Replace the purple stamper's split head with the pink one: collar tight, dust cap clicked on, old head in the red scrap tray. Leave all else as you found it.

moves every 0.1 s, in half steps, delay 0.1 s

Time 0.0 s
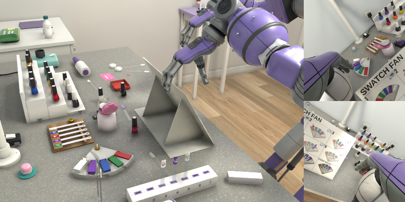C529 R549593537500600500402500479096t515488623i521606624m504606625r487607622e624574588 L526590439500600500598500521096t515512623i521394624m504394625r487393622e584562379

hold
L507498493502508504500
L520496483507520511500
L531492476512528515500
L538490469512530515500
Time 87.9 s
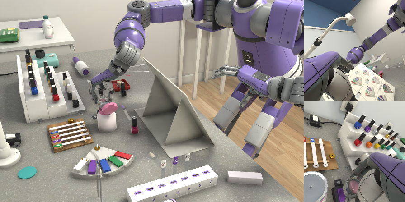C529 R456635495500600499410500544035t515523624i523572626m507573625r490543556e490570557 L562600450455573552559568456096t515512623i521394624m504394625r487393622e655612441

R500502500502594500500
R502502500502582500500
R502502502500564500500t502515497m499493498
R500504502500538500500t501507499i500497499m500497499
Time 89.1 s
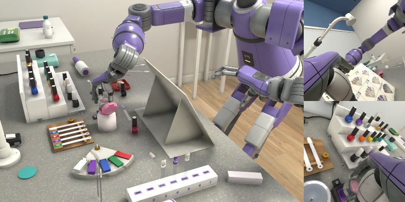C529 R456636495500600500410500544045t515518624i524577625m507578625r490542557e490570556 L562600450455573552559568456096t515512623i521394624m504394625r487393622e655613441

R500498500498390500500r500499506
R500498500498388500500e500490593
R500498500498390498500
R500498500498406498500t500505500i500495500m500495500e504492552
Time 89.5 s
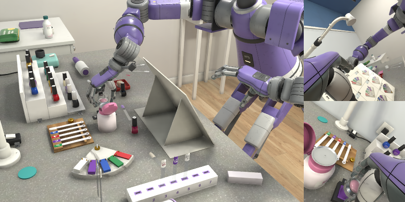C529 R456637495500600501407500463048t515515624i524578625m506578625r490540565e488567576 L562600450455573552559568456096t515512623i521394624m504394625r487393622e655613441

R498498500496432500500r500500501
R498496498498458500500t500505500i500495500m500495500
R496498500498482500500t500504500i500495500m500495500
Rt500504500i500495500m500495500
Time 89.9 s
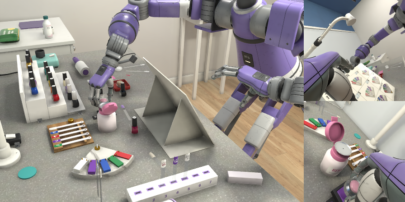C529 R456636495500600501439500421039t515520624i524574625m506574625r490540566e489566584 L562600450455573552559568456096t515512623i521394624m504394625r487393622e655613441

R500500500500500498500t500505499i500498499m500498499r500500499
Rt501512497i499496498m500496498r500500497
Rt501518495i499493498m500494497
Rt501516496r500500497
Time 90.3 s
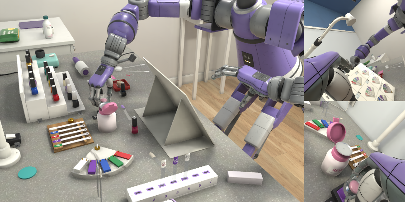C529 R456636495501600500440501420036t515521624i524572625m506572625r490540565e489566584 L562600450455573552559568456096t515512623i521394624m504394625r487393622e655613441

Rt501516497i499491499m500492498r500500497
R500500500500512500500
R500500500500538500500r500500497
R500500500500562500500e497498474
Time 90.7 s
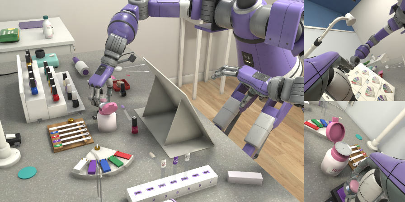C529 R456636495501600500437501422035t515522624i524572625m507572625r490540561e489566584 L562600450455573552559568456096t515512623i521394624m504394625r487393622e655613441

R500500500500582502500r500501497
R500500500500594502500
R500500500500598500500e499508424
R500500500502598500500r500501498
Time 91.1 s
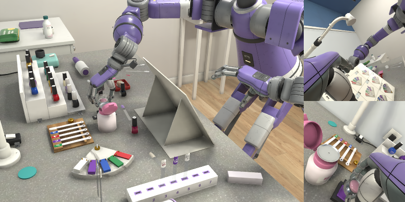C529 R456636495500600500409500459035t515522624i524572625m507572625r490541558e488567576 L562600450455573552559568456096t515512623i521394624m504394625r487393622e655613441

R500500500502596500500
R500502500502596500500e511514414
R500500500502598500500
R500500500502594500500
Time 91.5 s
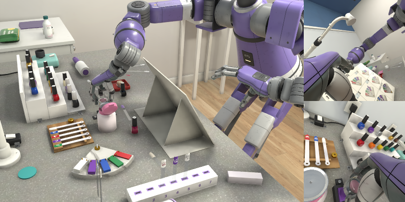C529 R456636495501600499408501539035t515522624i524572625m507572625r490542556e489570558 L562601450455573552559568456096t515512623i521394624m504394625r487393622e655613441

R500500500502596500500
R502500500502590500500e536516415
R502502500502572502500
R500500500500548502500t501509498i499495499m500496499r500501500
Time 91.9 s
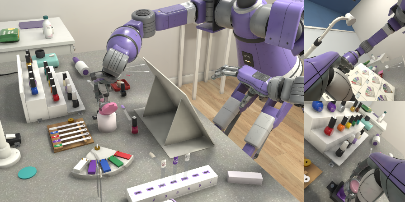C529 R456636495501600500455501589035t515522624i524572625m507572625r490542556e495574540 L562600450455573552559568456096t515512623i521394624m504394625r487393622e655613441

R500500502500516500500t500501500i500499500m500499500r500501500
R498500500500480500500t500499500i500501500m500501500r500499500
R498500500500438500500t500499500i500502500m500502500r500499500
R498500502500410500500t500499500i500503500m500503500e462478581
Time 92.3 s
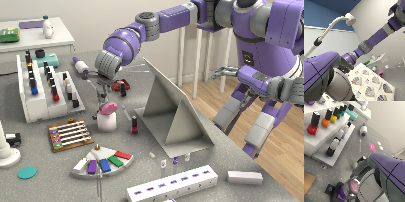C529 R456636495500600500468500595037t515520624i524572626m507573625r490543556e497575536 L562600450455573552559568456096t515512623i521394624m504394625r487393622e655613441

R500500502500398500500t500498500i500503500m500503500
R500500500500392500500t500495500i500505500m500504500r500499503
R502500500500392500500t500496500r500499505e477476594
R500500500498392498500t500498500i500502500r500499507
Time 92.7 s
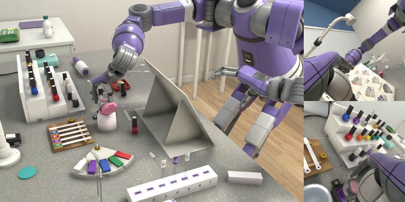C529 R456637495500600501418500557042t515518624i524575626m507576625r490542556e490571555 L562600450455573552559568456096t515512623i521394624m504394625r487393622e655613442

R500500500498390498500r500499506
R500500500498390498500r500500505e498488593
R500500500500390498500
R498498500498400500500t500505500i500496500m500496500
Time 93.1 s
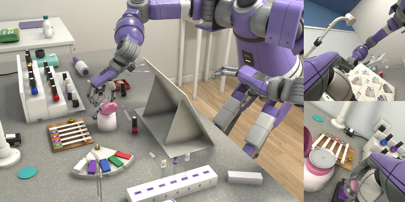C529 R456637495500600501405501469048t515515624i524578626m507578625r490540564e488567575 L562600450455573552559568456096t515512623i521394624m504394625r487393622e655613441

R496496500496420500500i500495500m500495500e505488542
R496498500498450500500t500505500i500495500m500495500
R496498499498478500500t500504500i500495500m499500500
Rt500504500i500495500m500501500
